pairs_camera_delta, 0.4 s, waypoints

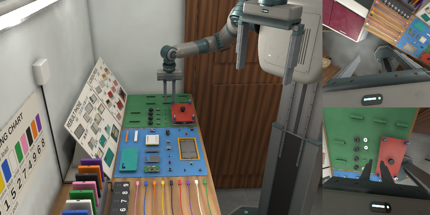R 45 -47 1686, 2 89 45, 100 -3 0, 30. L 257 -92 781, 2 89 46, -62 -35 70, 128. Base. Camera 843, -2 -89 -46

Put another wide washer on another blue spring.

R: position x=-58 y=+25 z=+59 rotation rx=+0.3 ry=-0.2 rz=+0.4 | L: position x=+0 y=+0 z=+0 | base forward=+0 left=+0 turn_left=+0.0
